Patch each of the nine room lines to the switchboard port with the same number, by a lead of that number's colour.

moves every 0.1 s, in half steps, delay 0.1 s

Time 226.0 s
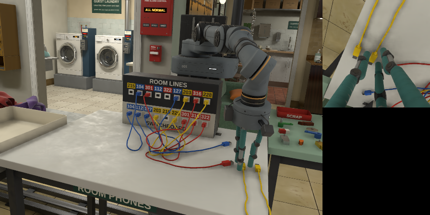C515 R563595443503598517443516419030e556506487

hold
R500502498500500500480
R500500498500498500500
R500500500500494500500
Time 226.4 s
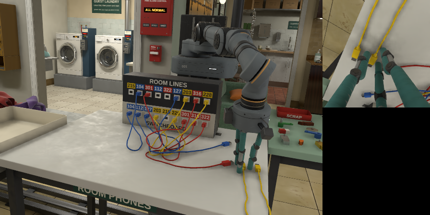C515 R563596443503598517444516419027e555508487

R500500500
hold
hold
hold
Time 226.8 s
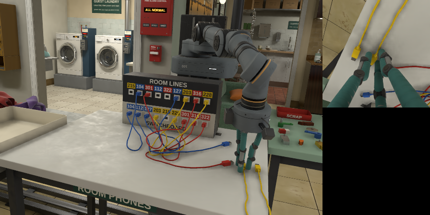C515 R563596443503598517446516418020e555509487

hold
hold
hold
R500476500
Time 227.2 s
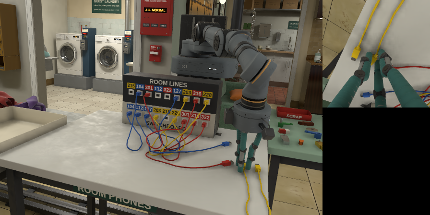C515 R563596443503598517446516418019e555509487

R500446500
R502418502500498500500
R501404504
R501396504
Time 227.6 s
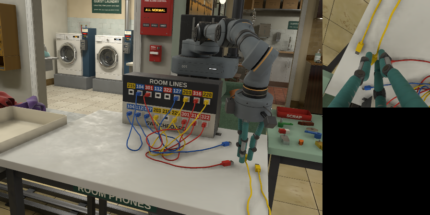C515 R563583443503599517446516417019e556493488

R497396505
R486400517502498498500
R472408533
R451436554e484402544
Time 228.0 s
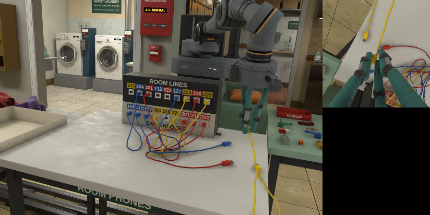C515 R562563444503599517447516417019e555482490

R437464572502498498500e482408553
R431486579
R429498578
R425502577502498500500
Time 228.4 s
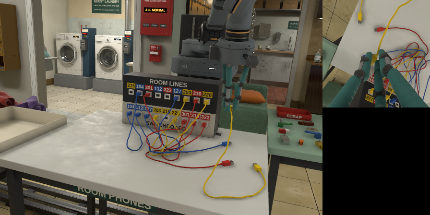C515 R550553458505599516448516416019e550461501

R425500579
R427498580502498500500
R427500578
R427502578504498501500
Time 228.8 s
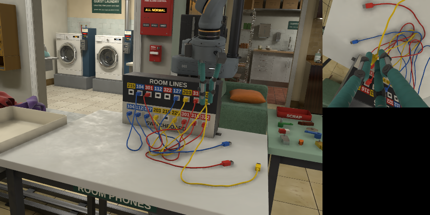C515 R532553478505599516449517415019e541448515

R425500577502498498500
R425500577
R427502576
R429510576502498500500
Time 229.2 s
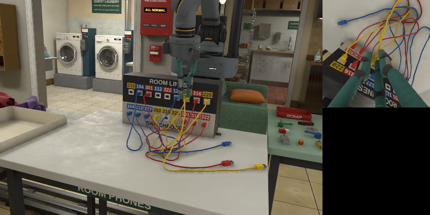C515 R518553493506598517450517415019e534444522

R435522571
R449536552
R468544532
R482550514
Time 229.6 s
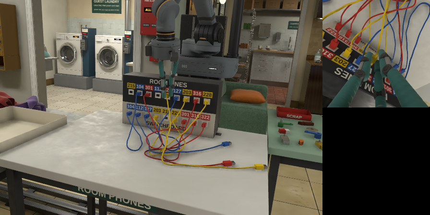C515 R504558508506598517451518415019e525443527

R492554508502500502500
R497556503
R500558502
R500556502
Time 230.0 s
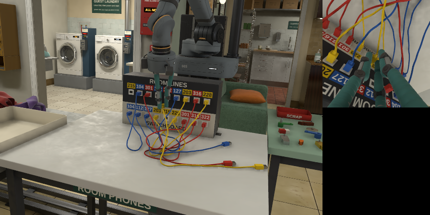C515 R502572511505598518451519415019e518450521

R502554502
R503544507
R502532509
R503516507
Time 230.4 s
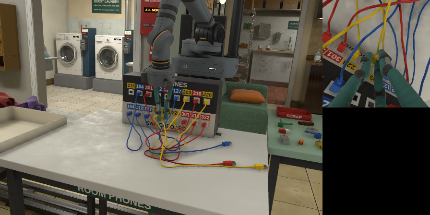C515 R502582512505598518451519415019e515456517

hold
hold
hold
hold
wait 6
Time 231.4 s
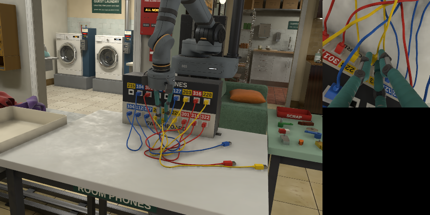C515 R502584512505598518451518415019e514457517

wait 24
R501500504
R504502509
R504502511
R504500511
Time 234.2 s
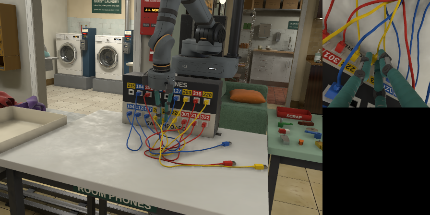C515 R503584514505598518451518415019e514457517

R504500509
R504500509
R504500509500498498500
R504500509
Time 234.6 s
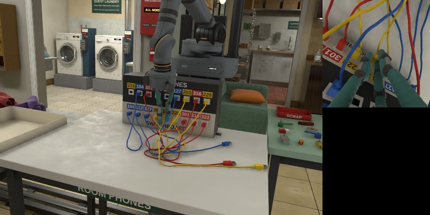C515 R504584516505598518451518414018e514456518

R506500512502498500500
R507500514502498500500
R507500514
R508500518
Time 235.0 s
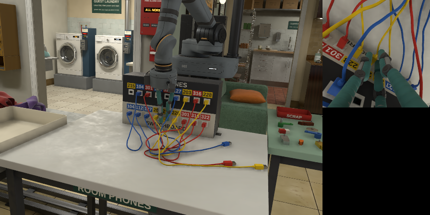C515 R504584517504598517453517413018e515456519

R508500520
R509500523
R510500527
R511502525
